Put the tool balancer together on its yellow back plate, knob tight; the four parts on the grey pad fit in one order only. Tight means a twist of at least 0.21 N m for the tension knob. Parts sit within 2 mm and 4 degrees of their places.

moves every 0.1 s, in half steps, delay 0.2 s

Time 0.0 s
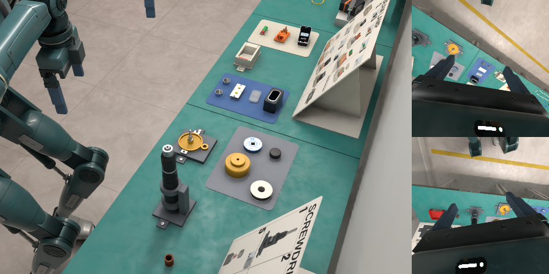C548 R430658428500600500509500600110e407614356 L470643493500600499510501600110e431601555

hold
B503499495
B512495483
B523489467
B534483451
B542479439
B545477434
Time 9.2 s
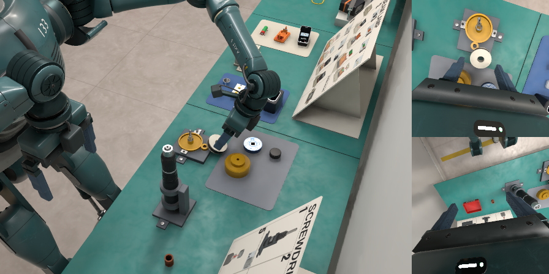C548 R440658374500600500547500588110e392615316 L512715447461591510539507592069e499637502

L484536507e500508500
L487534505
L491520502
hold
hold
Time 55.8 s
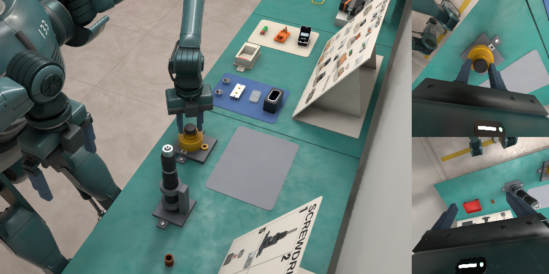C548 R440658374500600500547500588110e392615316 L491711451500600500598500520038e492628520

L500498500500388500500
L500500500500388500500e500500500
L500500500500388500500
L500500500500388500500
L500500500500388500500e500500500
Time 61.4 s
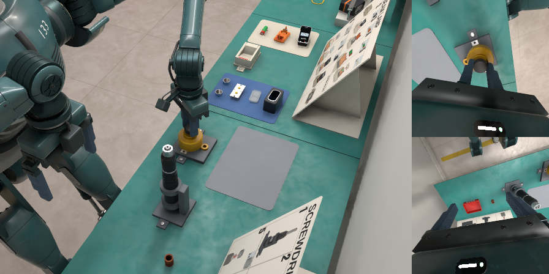C548 R440658374500600500547500588110e392615316 L491712451500600500457500590029e492630521

L498502500500612500500
L498502500500610500500e500494498
L498502500500612500500e500504500
L498502500500612500500
L498502500500612500500
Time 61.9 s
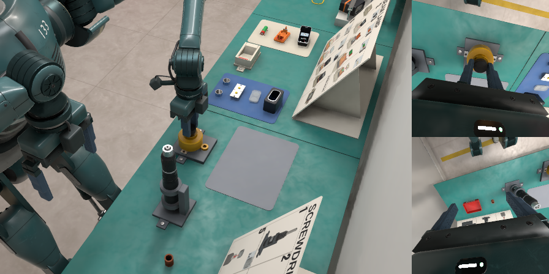C548 R440658374500600500547500588110e392615316 L491712451500600500556500583029e492629520

L498502500500604500510
L500502500500566500509
L500500500500526500500
hold
hold
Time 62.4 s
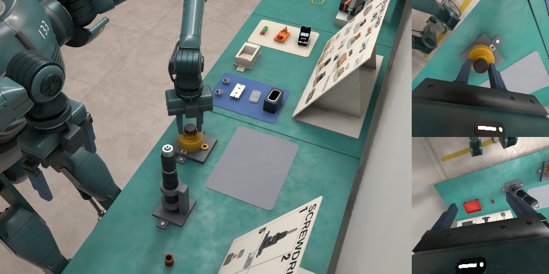C548 R440658374500600500547500588110e392615316 L491712451500600500599500517038e492630521

hold
L502500500500454500500
L500500500500408500500
L500500500500390500500
L500500500500388500500e500500498
L500500500500388500500
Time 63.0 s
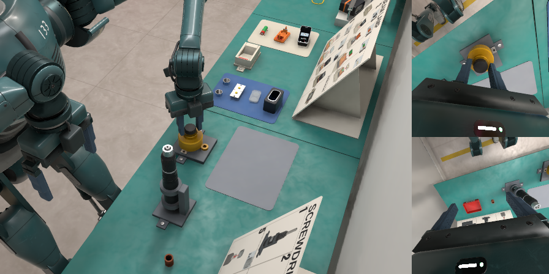C548 R440658374500600500547500588110e392615316 L491712451500600500588500547038e492631521

L500500500500390500500
L500500500500388500500e500502500
L500500500500388500500
L500500500500386500500
L500500500500386500500e500500498
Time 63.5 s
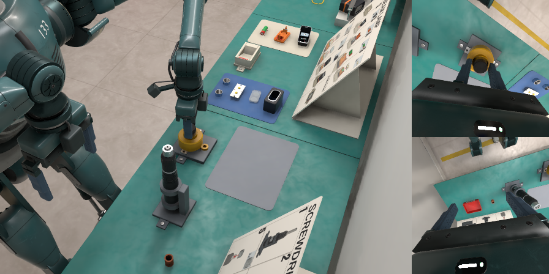C548 R440658374500600500547500588110e392615316 L491712451500600500505500600038e492632521

L500500500500388500500
L500498500500390500500
L500500500500388500500e500502500
L500500500498388500500
L500500500498388500500
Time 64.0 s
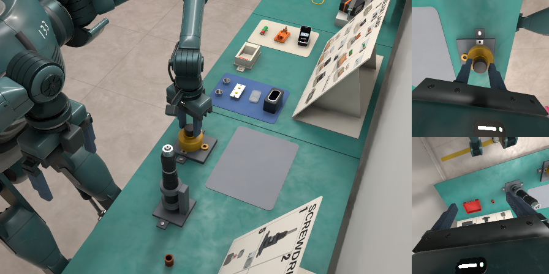C548 R440658373500600500547500588110e392615316 L491712451500600500417500556038e492633521

L500500500500388500500e500500498
L500500500500388500500
L500500500500388500500
L500500500500390500500
L500500500500388500500e501500496
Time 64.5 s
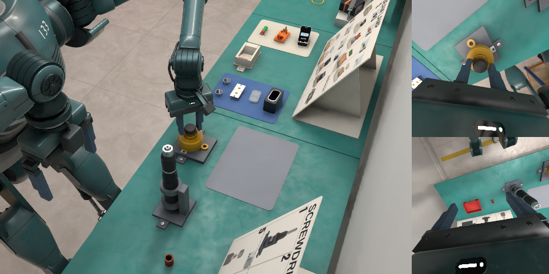C548 R440658374500600500547500588110e392615316 L491712451500600500410500457038e492633522

L500500500500388500500
L500498500500388500500
L500500500500388500500e500504498
L500500500500386500500
L500500500500386500500e500500498
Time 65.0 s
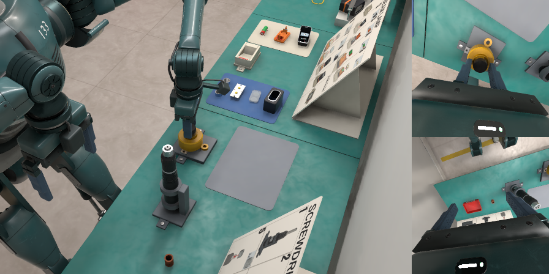C548 R440658374500600500547500588110e392615316 L491711451500600500490500401038e492634522

L500500500500388500500
L500500500500390500500
L500500500500396500500e500502500
L500500500500434500500
L500500500500476500500
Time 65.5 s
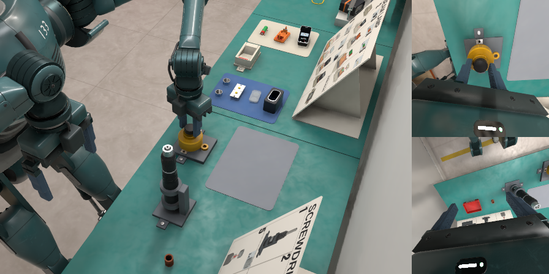C548 R440658374500600500547500588110e392615316 L491711451500600500581500441038e492635522

hold
L500500500500500500462
hold
hold
hold
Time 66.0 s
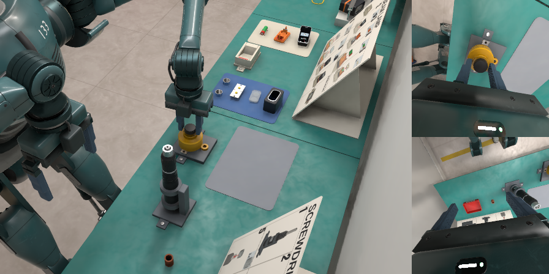C548 R440658374500600500547500588110e392615316 L491711451500600500594500467034e492635522

hold
hold
L500500500500544500500
L500500500500588500500
L500500500500606500500e500494500
L500500500500606500500
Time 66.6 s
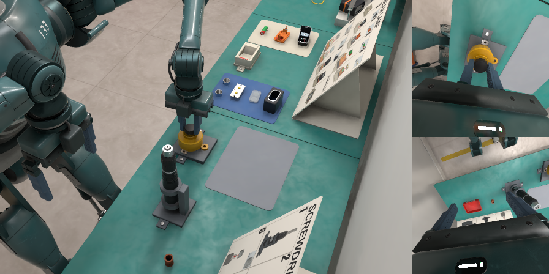C548 R440658374500600500547500588110e392615316 L491711451500600500590500456028e492635522

L500500500500606500500
L500500500500606500500e500494500
L500500500500608500500
L500500500500608500500
L500500500500606500500
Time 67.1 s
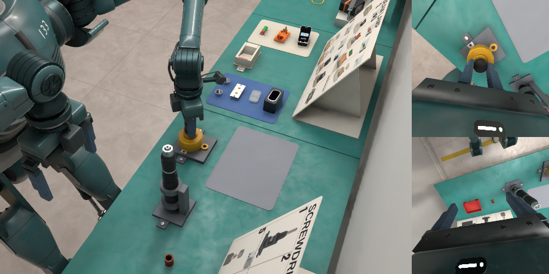C548 R440658374500600500547500588110e392615316 L491712451500600500514500401028e492634522

L500500500500606500500e500494498
L500500500502606500500
L500500500502606500500
L500500500500608500500
L500500500500608500500e500494500
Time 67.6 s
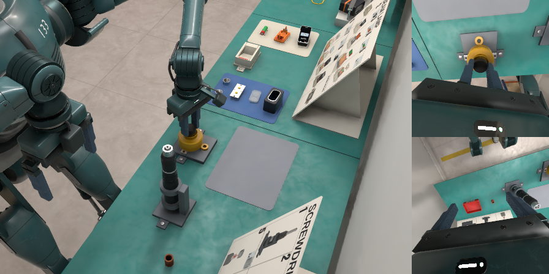C548 R440658374500600500547500588110e392615316 L491712451500600500425500434028e492633522

L500500500500606500500
L500500500500608500500
L498500500500608500500
L498500500500606500500e500494498
L498500500500606500500
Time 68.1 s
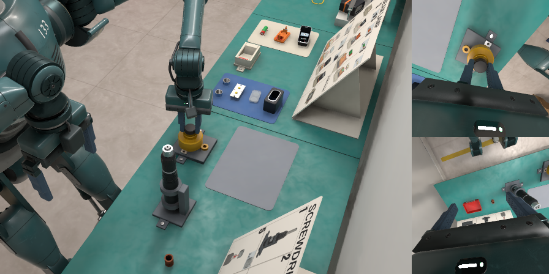C548 R440658374500600500547500588110e392615316 L491712451500600500403500526028e492633522

L498500500500606500500
L498500500500608500500e500494498
L498500500500606500500
L498500500500606500500
L498500500500604500500
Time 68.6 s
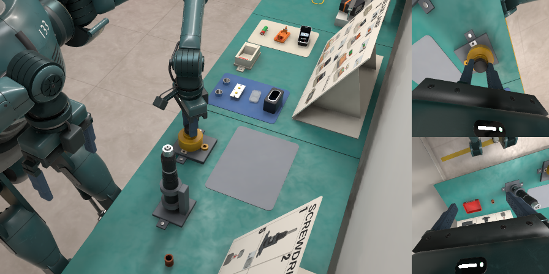C548 R440658374500600500547500588110e392615316 L491712451500600500468500595028e492632521

L498500500500596500500e500496498
L498500500500584500500
L498500500500572500500
L498500500500558500500
L498500500500544500500
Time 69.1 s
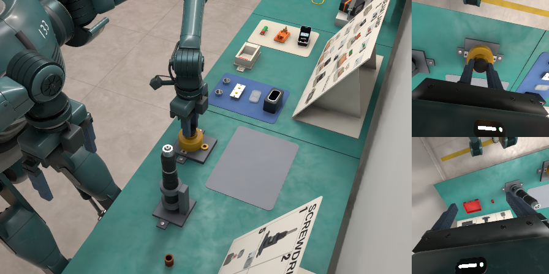C548 R440658374500600500547500588110e392615316 L491712451500600500554500584028e492631521

L498500500500532500500
L498500500500518500500
L498500500500508500500
hold
hold
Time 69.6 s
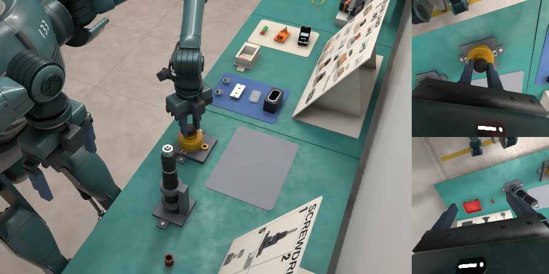C548 R440658374500600500547500588110e392615316 L491712451500600500580500560028e492632521

L498500500500502500513
hold
hold
hold
L502492500500500500518
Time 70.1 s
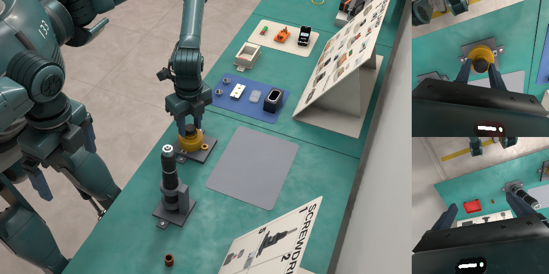C548 R440658374500600500547500588110e392615316 L491712451500600500581500559041e492632521

L502476500
L500452500e492476510
L500430500e488466510
L500416500
L500412500
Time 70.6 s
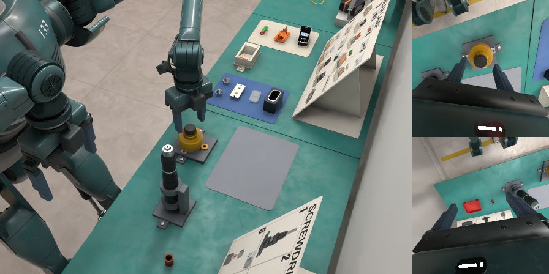C548 R440658374500600500547500588110e392615316 L491704451500600500581500559059e491629522

L502422500
L502442500
L500466500
hold
hold
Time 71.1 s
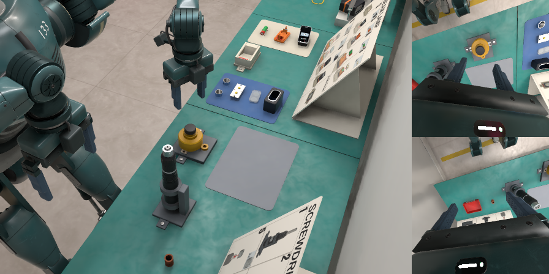C548 R440658374500600500547500588110e392615316 L491685451500600499581500559059e488622525

hold
hold
L500500500
hold
hold
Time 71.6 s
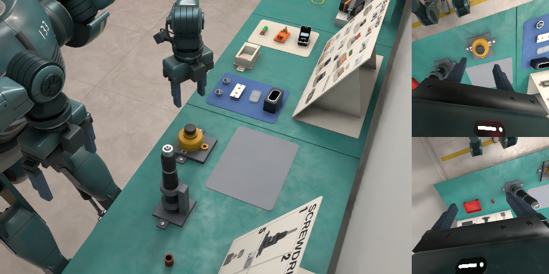C548 R440658374500600500547500588110e392615316 L491684451500600500581500559059e488622525

hold
hold
hold
